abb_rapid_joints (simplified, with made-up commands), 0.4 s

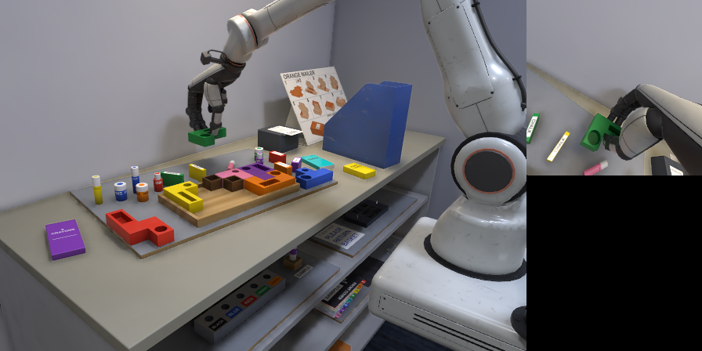R joints 4 22 92 -15 34 1, 757 -41 870, 0 0 -100, 99 -16 0, 29, tips 21 41 176, 33 91 178, 8 92 177, -14 60 79, -31 59 72. Torso joints 359. Base. Camera 13 748 1158, 53 -76 -36, -81 -58 3
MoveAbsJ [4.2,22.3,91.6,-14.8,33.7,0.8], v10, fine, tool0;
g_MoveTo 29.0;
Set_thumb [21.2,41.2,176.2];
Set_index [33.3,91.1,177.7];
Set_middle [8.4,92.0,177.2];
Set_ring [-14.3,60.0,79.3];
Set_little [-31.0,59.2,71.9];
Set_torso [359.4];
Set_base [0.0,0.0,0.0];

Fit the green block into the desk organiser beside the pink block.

MoveAbsJ [-1.3,19.8,94.8,-39.6,41.0,36.6], v300, fine, tool0;
g_MoveTo 14.4;
Set_thumb [24.3,66.6,168.5];
Set_index [31.8,78.9,174.7];
Set_middle [8.0,81.3,173.4];
Set_ring [-14.6,60.4,79.1];
Set_little [-30.4,59.2,71.7];
Set_base [-0.2,0.2,0.0];
